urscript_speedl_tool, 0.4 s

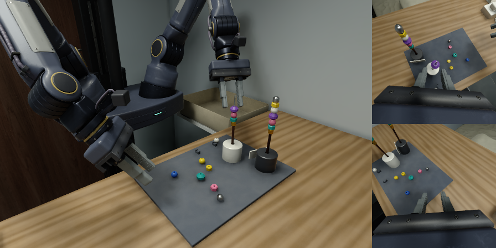R -86 293 377, 65 76 0, -1 0 -100, 34. L 129 231 605, 7 85 -52, -99 0 -13, 34. Base. Camera 1189, -1 44 90, 100 2 0

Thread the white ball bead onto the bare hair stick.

speedl(in_tool([0.000, 0.000, 0.000, 0.00, 0.00, 0.00]), a=5) # right
rq_move(176) # right
speedl(in_tool([-0.133, 0.020, 0.040, -0.27, -0.01, 0.46]), a=5) # left
rq_move(182) # left
set_base([0.000, 0.000, 0.000])
